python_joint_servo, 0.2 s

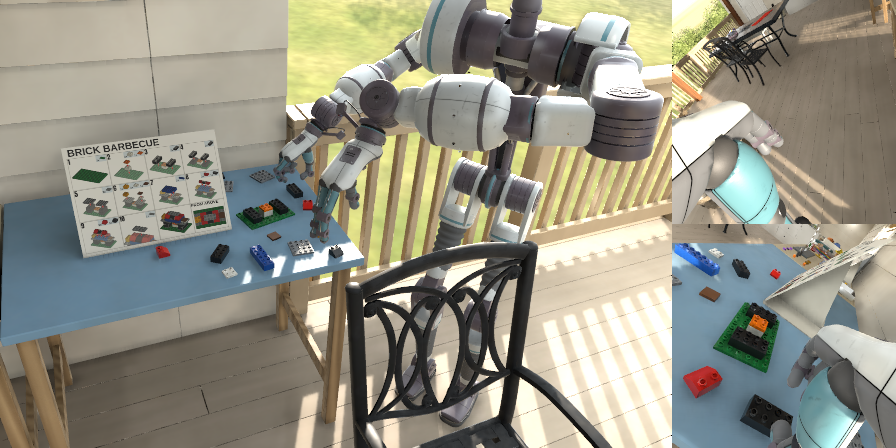R joints -55 28 40 128 30 -39 29, 190 -590 828, 5 -3 -100, 89 -46 6, 28, tips 24 25 134, 24 92 135, 8 54 93. L joints 107 18 -99 102 -124 80 -90, 682 -127 1126, 0 0 -100, -100 0 0, 119, tips 21 13 152, 30 -130 154, 6 -130 154. Torso joints 552. Base. Camera 1585 393 1803, -72 -42 -56, -54 84 7
right.servo_j([-0.962, 0.482, 0.690, 2.235, 0.518, -0.680, 0.501])
right.gripper.move(0.028)
right.move_thumb(0.024, 0.025, 0.134)
right.move_index(0.024, 0.092, 0.135)
right.move_middle(0.008, 0.054, 0.093)
left.servo_j([1.859, 0.313, -1.721, 1.786, -2.156, 1.397, -1.575])
left.gripper.move(0.119)
left.move_thumb(0.021, 0.013, 0.152)
left.move_index(0.030, -0.130, 0.154)
left.move_middle(0.006, -0.130, 0.154)
torso.move(0.552)
base.move(0.000, 0.000, 0.000)

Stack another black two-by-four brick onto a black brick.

right.servo_j([-0.941, 0.476, 0.663, 2.209, 0.501, -0.664, 0.494])
right.move_thumb(0.024, 0.025, 0.133)
